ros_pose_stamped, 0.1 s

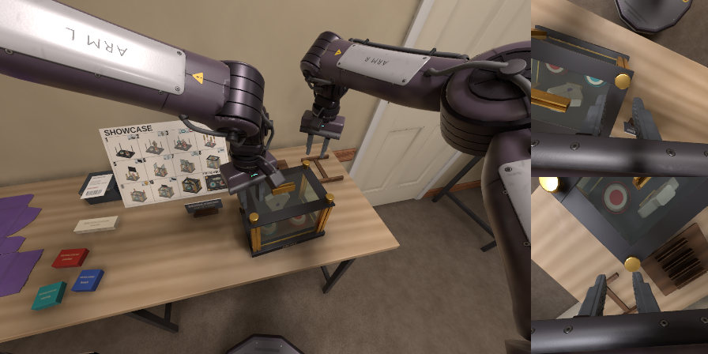R 631 -126 253, 0 0 -100, 32 95 0, 32. L 430 54 258, 0 0 -100, -55 83 0, 32. Base. Head 3 46. Camera 136 5 642, 70 4 -72, 5 -100 0
right_pose: {position: {x: 0.6309, y: -0.1262, z: 0.2529}, orientation: {x: 0.161, y: 0.987, z: 0.001, w: 0.002}}
right_gripper: {position: 0.0324}
left_pose: {position: {x: 0.4301, y: 0.0544, z: 0.2580}, orientation: {x: 0.289, y: -0.957, z: -0.002, w: 0.001}}
left_gripper: {position: 0.0323}
base: {forward: 0.0000, left: 0.0000, turn_left: 0.000}
head: {pan: 0.052, tilt: 0.797}

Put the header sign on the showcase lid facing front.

right_pose: {position: {x: 0.6312, y: -0.1449, z: 0.2568}, orientation: {x: 0.134, y: 0.991, z: 0.001, w: 0.001}}
right_gripper: {position: 0.0724}
left_pose: {position: {x: 0.4537, y: 0.0602, z: 0.2784}, orientation: {x: 0.417, y: -0.909, z: -0.002, w: 0.002}}
left_gripper: {position: 0.0263}
head: {pan: 0.054, tilt: 0.797}
